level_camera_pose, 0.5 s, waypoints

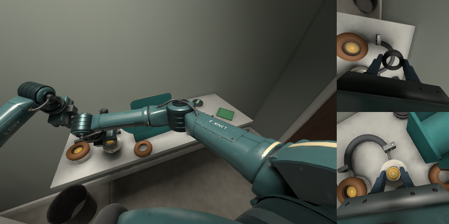R -274 441 355, -7 89 45, 99 0 15, 38. L -427 363 398, -15 91 40, -21 -42 88, 55. Base. Head -23 38. Camera 498, 0 61 79, 100 0 0
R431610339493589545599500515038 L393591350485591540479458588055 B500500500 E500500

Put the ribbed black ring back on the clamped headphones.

R431612338492582556599500515033 L393591350485591540479458588046
